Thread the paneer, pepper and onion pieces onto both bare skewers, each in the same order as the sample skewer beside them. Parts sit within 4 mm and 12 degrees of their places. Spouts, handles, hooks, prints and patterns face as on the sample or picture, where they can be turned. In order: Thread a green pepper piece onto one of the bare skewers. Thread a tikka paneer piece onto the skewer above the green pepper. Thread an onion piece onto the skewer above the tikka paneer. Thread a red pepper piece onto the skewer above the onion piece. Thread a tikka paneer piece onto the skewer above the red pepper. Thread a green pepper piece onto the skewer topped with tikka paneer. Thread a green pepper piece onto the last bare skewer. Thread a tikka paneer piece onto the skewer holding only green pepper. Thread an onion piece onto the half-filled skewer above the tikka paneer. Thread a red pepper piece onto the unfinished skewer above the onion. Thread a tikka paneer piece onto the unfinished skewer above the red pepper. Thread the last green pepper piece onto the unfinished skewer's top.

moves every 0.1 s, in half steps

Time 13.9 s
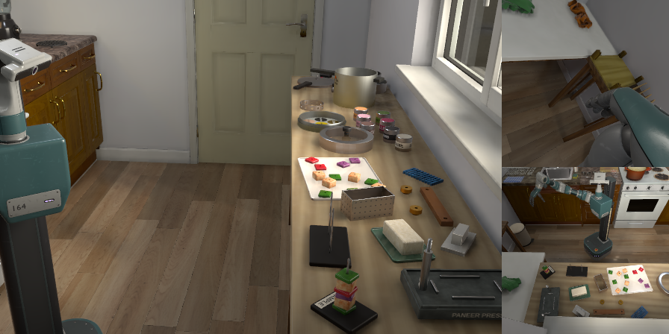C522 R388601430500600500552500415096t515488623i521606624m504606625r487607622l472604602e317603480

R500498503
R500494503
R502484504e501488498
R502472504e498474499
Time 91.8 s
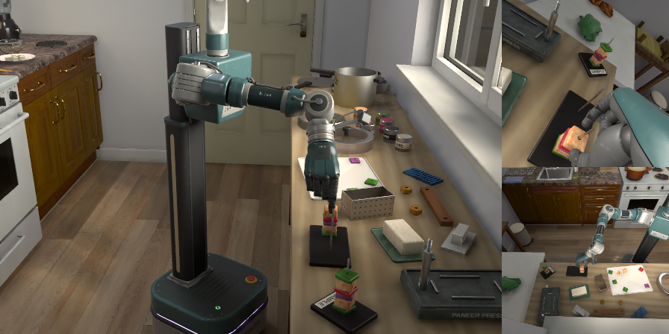C522 R546635528511599499490500400023t515520624i515574626m507544565r490542558l479540552e465581583

R507426516500502500500m499500507r500498506l500498505e510470510
R518418535500504500500m499500506l500499504e519462515
R534442569499510502500m500500505e532468518
R550476597499514502500m500500504r500500502l501500502e547478518
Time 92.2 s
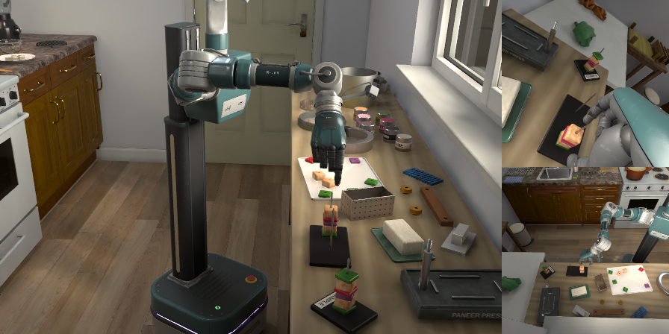C522 R552622538510599498485500401030t515516624i515578626m506544573r490540563l478539557e468574586

R558502609500516500500m500500502r500500502e558482521
R557516611500518500500r500500502l500500502
R555520609500518500500r500500502
R557520611500516500500
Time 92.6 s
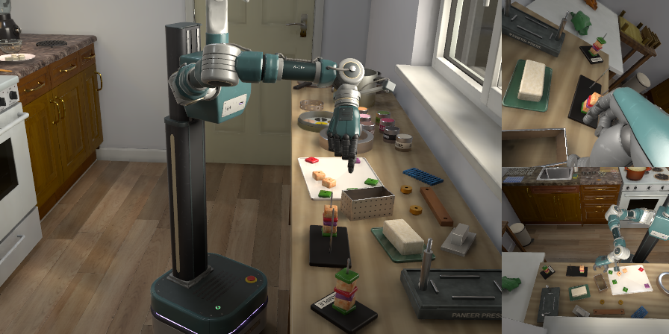C522 R565625562510599497472500404030t515516624i515578626m506544574r490540565l478539559e482571591

R557518611502516501500r500500501e579498539
R557520611502516501500e583500547
R557520611500518500500e584506552
R555524609500518500500
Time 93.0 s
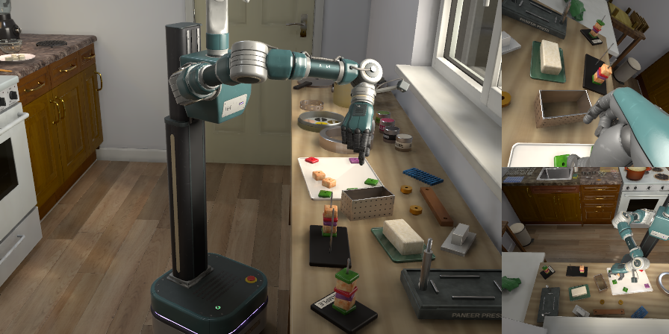C522 R578629586509599495460499408030t515516624i515578626m506544574r490540566l478539559e499571601

R553540603500516500500
R546558589500516500500
R533566568500512500500
R522566546500508500500e540538530
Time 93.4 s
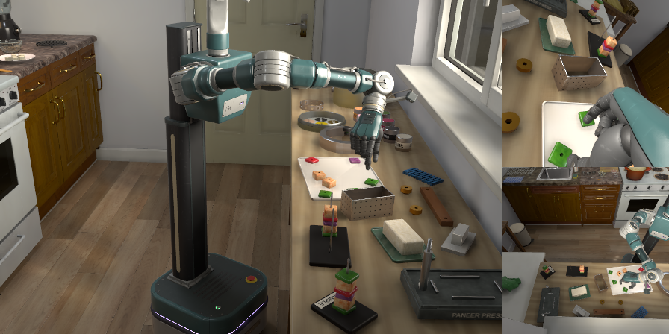C522 R587642603508599494450499413030t515516624i515578626m506544574r490540566l478539559e514579611

R511554527e528530520
R506536515e515522510
R502518507
R500504503
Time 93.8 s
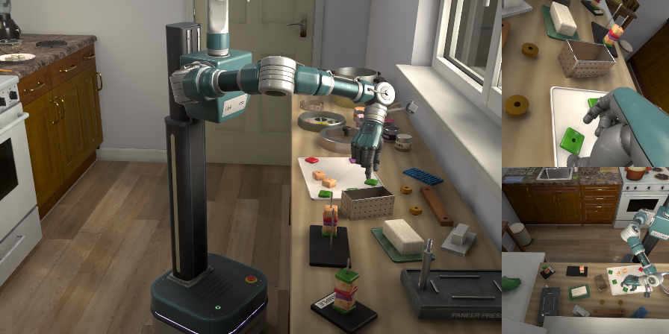C522 R588649605508599494450499414030t515516624i515578626m506544574r490540566l478539559e518584614

hold
hold
R499506502501502498500
R499514502
R499522502500502500500
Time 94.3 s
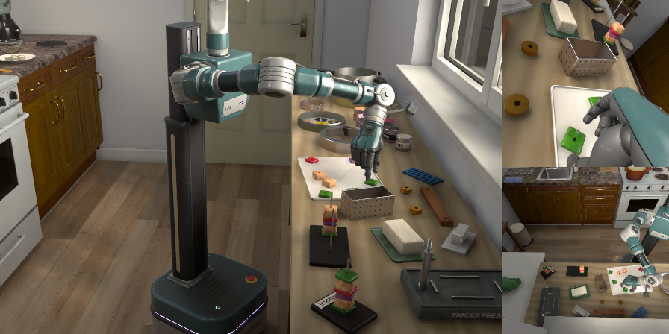C522 R588651605509599495449500414030t515516624i515578626m506544574r490540566l478539559e518585613

R499526502500502500500
R500522503
R500514500
hold
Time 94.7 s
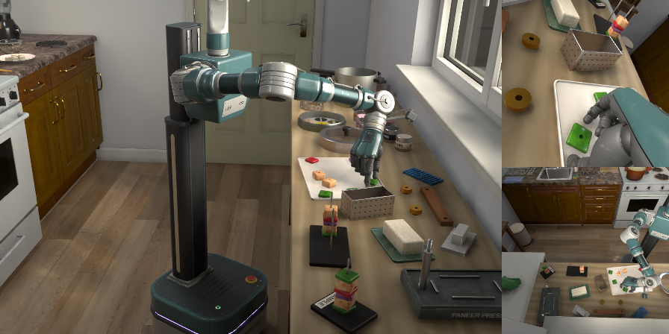C522 R588655605509599495448500415030t515516624i514578625m506544574r490540566l478539559e519587613

Ri501500500
hold
hold
Rt500505500i500494500
Rt500511500i500489500
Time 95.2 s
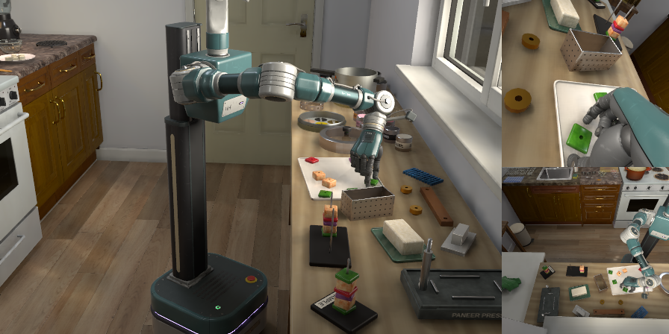C522 R588655605509599494448500415027t515518624i515576625m506544574r490540566l478539559e519587613

Rt500512500i500488500
Rt500511500i501487500
Ri501489500
Rt500501499i501494498
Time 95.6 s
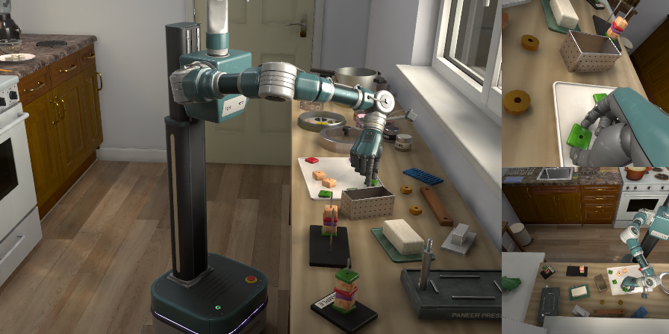C522 R588655605509599494448500415016t515526625i515569627m506544574r490540566l478539559e519587613

Rt500505498i501491497m500500497r500500497l501501498
Rt501508497i501490496
Rt501511498i501490498m500500497r500500497l501501497
Rm500500497r500500497
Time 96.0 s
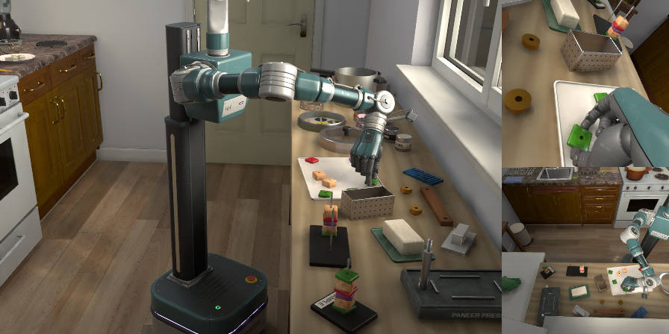C522 R588655605509599494448500415015t515526624i515567625m506544570r490540562l479540556e519587613

Rt501510498m500500497l500500498
Rm500500497r500500497l500500498
R499504504
R499496504m500500497r500501497l500501498
R499486504
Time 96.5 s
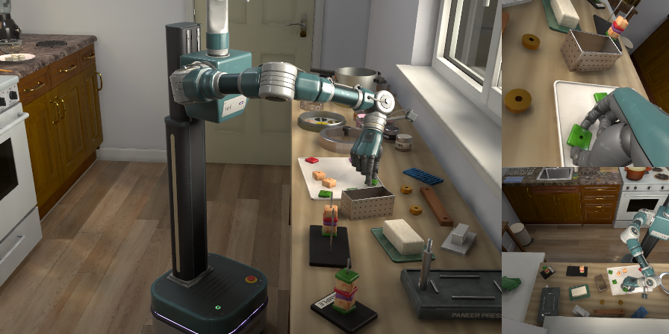C522 R588655605509599495448500414015t515526624i515568626m506544566r490541559l479540554e519587614

R499466504m500500497r500501498l500501498
R497448503
R494432495500498500500m500501498r499501498l500501498e489462501
R488422480500492500500e476454491
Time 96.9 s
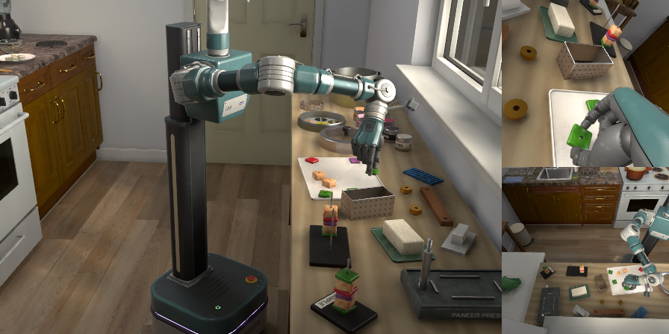C522 R588645605509599495449500414015t515526624i515568626m506544563r490542557l478542552e517582613

R474428456500488500500e459458472
R458448425500486500500e439468451
R446464405500484500500e427478441
R444470398500482500500e423484443
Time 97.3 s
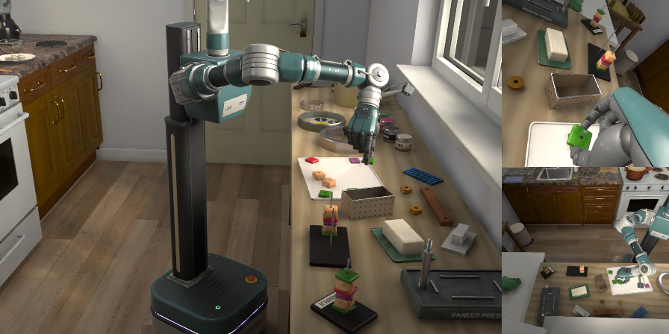C522 R580633589510599496458501409015t515526624i515568626m506545563r490542556l478542551e504574604

R444470401500482500500e424488448
R444468401499484502500e426492455
R444468401497484500500e426496461
R444470401498484499500e428502465
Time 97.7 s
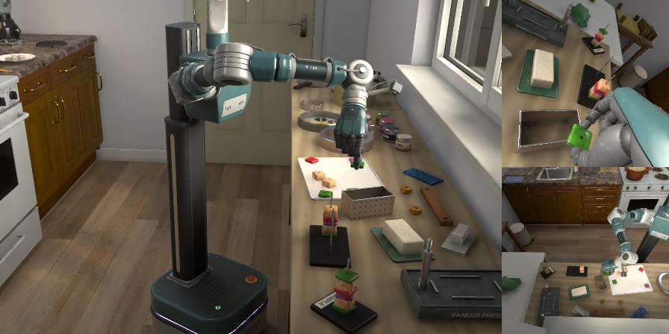C522 R568626567510599497470500404015t515526624i515568626m506545563r490542556l478542551e487571593

R444470401500484500500e432504470
R444470401500484500500e438506475
R448474406498484499500e445508479
R451482414497486500500
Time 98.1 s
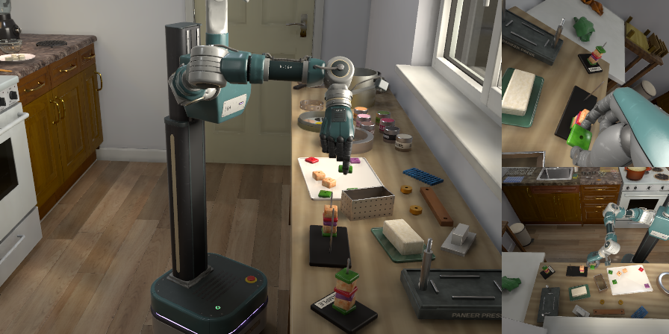C522 R556621544511599499482501402015t515526624i515568626m506545563r490542556l478542551e473572587

R458490428499488502500
R465500441500490500500
R474506456498494499500
R483506471
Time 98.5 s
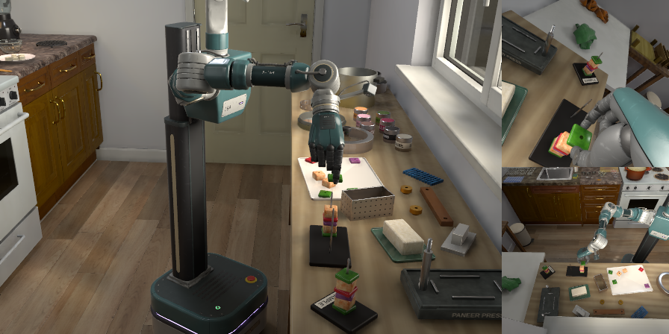C522 R548620530510599500490501401015t515526624i515568626m506545563r490542556l478542551e466575585

R490504487
R495500496
hold
hold
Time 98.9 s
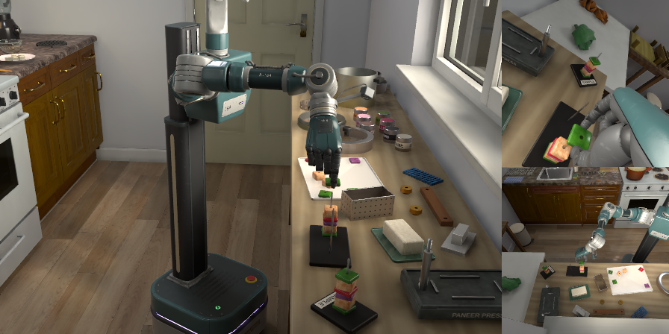C522 R547621528510599499490500401015t515526624i515568626m506545563r490542556l478542551e466576584

hold
R501506506500498500500
R501514506
R500516503
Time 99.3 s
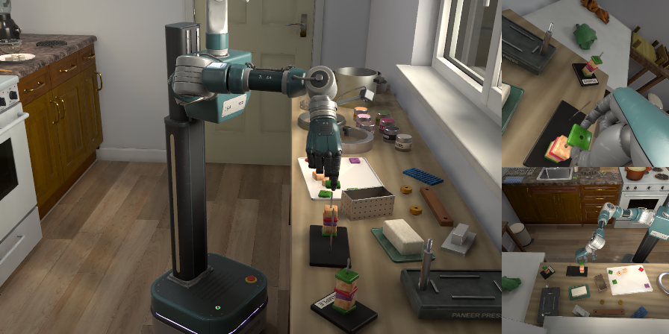C522 R547623528510599499491500400015t515526624i515568626m506545563r490542556l478542551e466577584

R500514503e504502501
R499512504
R501508506
R499506504
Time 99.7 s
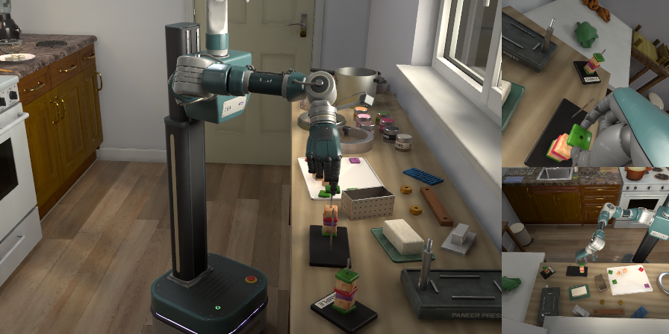C522 R547626528510599499491500400015t515526624i515568626m506545563r490542556l478542551e466577584

R499506502
R499506502
R499506504
hold
hold
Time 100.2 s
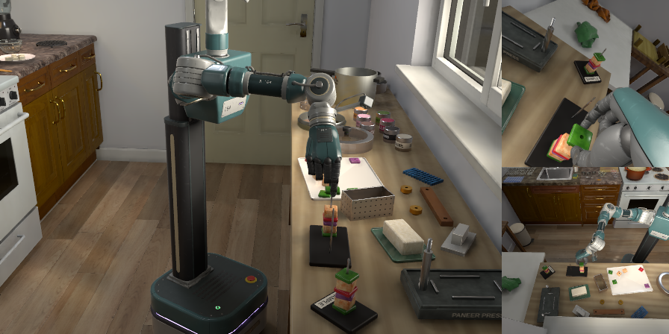C522 R547627528511599499491500400015t515526624i515567626m506545563r490542556l478542551e466578584

Rt502507499i501492498r500501500
R500502503t500502500i500497500
R500500503t500499500i500501500r500499500
R499498504i500502500r500499500
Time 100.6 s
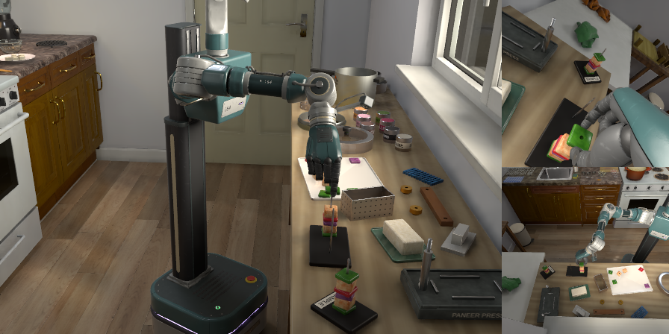C522 R547627528511599499491500400017t515525624i515568626m506545563r490542556l478542551e466578584

R499492504t500499500i500502500
R497484503t500498500i500502500
R499482504
R499484504i500502500m500499502r500500502l500499501
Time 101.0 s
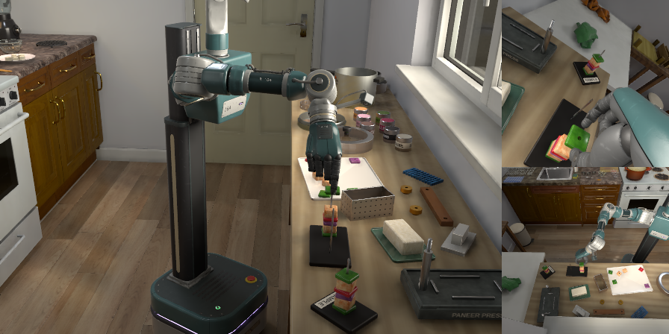C522 R547624528510599499491500400020t515523624i515571626m506545563r490542556l478542551e466577584

R500490503i500501500m500499506r500501504l500498504
Rr500499505l501497504
Rm500500506r500499503l501499505
Rm500500506r500498504
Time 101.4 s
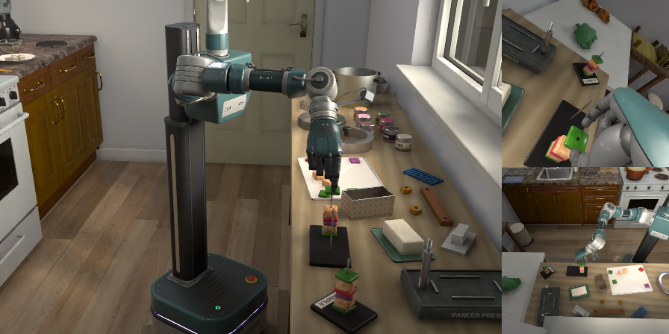C522 R547623528510599499491500400020t515523624i515572626m506544569r490541561l478539555e466577584

Rt500502500i500495499m500500505r500499505l500500504
Rt500508500i501490499
R497498503t500503500i500495500
Rt500504499i500495499m500500499r500501500l501500500
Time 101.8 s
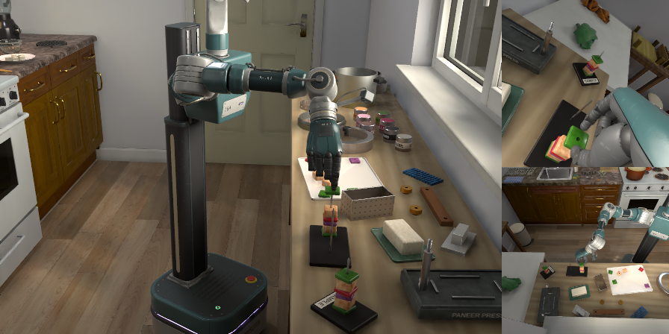C522 R547623528510599499491500400012t515528624i516565625m506544574r490540566l478539559e466577584

Rt500501500i500499500m500500501r500500501l501500500
R500498503500498500500t500503500i500496500m500500501
hold
Rt500503500i500497500
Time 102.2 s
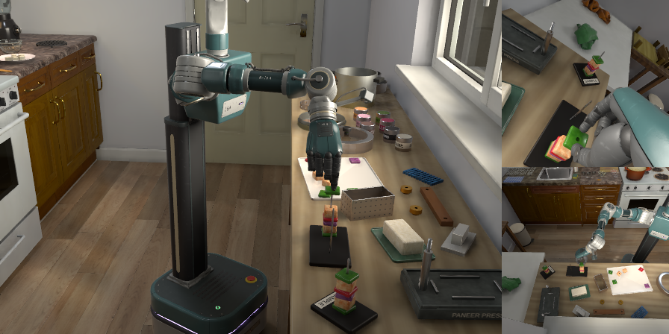C522 R547623528510599500492500400008t515530624i515562625m506544574r490540566l479539559e466577584

Rt499503500i500498500
Rt499500500i500499500
R497500503t500504499i501495499m500500499r500501498l500500499
R497502503t500499500i500499500m499500500r500501500l500500501
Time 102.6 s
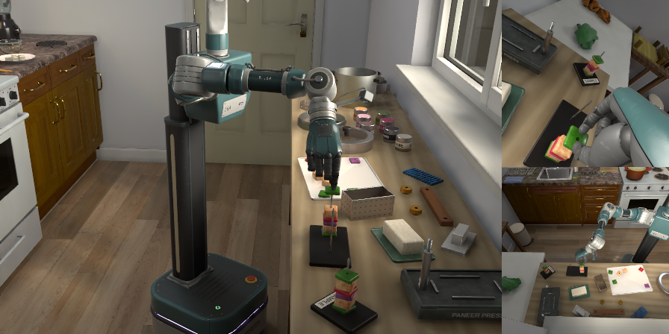C522 R547624528510599500492501400003t515533624i516558625m506544574r490540565l479539559e465577584

R499506504t500503499i500497499m500500499r500500499l500500499
R500510503t500499501i500502501m500500501r500500501l500500501
R500514503t500501500i500499500m501500500
R500526503t500499501i500501501m500500499r500500499l500500499
